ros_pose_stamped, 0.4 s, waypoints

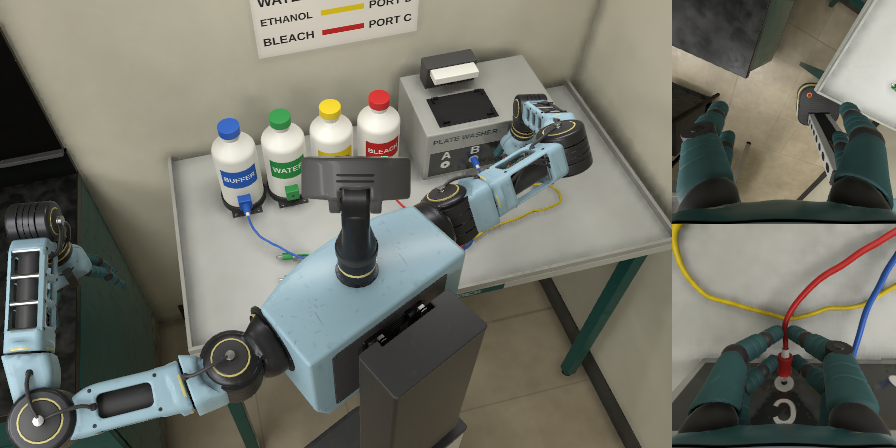R 260 -691 53, 6 -2 -100, 39 92 1, 1, tips 19 -7 132, 19 10 132, -19 14 131, -19 -12 131. L 409 365 316, 0 0 -100, 0 -100 0, 112, tips 19 66 131, 19 -66 131, -19 -66 131, -19 66 131. Base. Camera -389 349 1325, 50 -35 -79, -62 -79 -4
right_pose: {position: {x: 0.2601, y: -0.6912, z: 0.0527}, orientation: {x: 0.200, y: 0.979, z: -0.003, w: 0.033}}
right_gripper: {position: 0.0007}
right_thumb: {thumb_x: 0.0187, thumb_y: -0.0070, thumb_z: 0.1321}
right_index: {index_x: 0.0186, index_y: 0.0099, index_z: 0.1315}
right_middle: {middle_x: -0.0186, middle_y: 0.0142, middle_z: 0.1305}
right_ring: {ring_x: -0.0186, ring_y: -0.0125, ring_z: 0.1306}
left_pose: {position: {x: 0.4093, y: 0.3648, z: 0.3164}, orientation: {x: -1.000, y: 0.000, z: 0.001, w: 0.001}}
left_gripper: {position: 0.1117}
left_thumb: {thumb_x: 0.0186, thumb_y: 0.0661, thumb_z: 0.1310}
left_index: {index_x: 0.0186, index_y: -0.0661, index_z: 0.1310}
left_middle: {middle_x: -0.0186, middle_y: -0.0661, middle_z: 0.1310}
left_ring: {ring_x: -0.0186, ring_y: 0.0661, ring_z: 0.1310}
base: {forward: 0.0000, left: 0.0000, turn_left: 0.000}

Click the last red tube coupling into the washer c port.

right_pose: {position: {x: 0.2755, y: -0.6986, z: 0.0529}, orientation: {x: 0.200, y: 0.979, z: -0.004, w: 0.033}}
right_gripper: {position: 0.0000}
right_thumb: {thumb_x: 0.0184, thumb_y: 0.0276, thumb_z: 0.1060}
right_index: {index_x: 0.0186, index_y: -0.0351, index_z: 0.0926}
right_middle: {middle_x: -0.0186, middle_y: -0.0298, middle_z: 0.0957}
right_ring: {ring_x: -0.0186, ring_y: 0.0308, ring_z: 0.0952}
left_pose: {position: {x: 0.4090, y: 0.3652, z: 0.3164}, orientation: {x: -1.000, y: 0.000, z: 0.001, w: 0.000}}
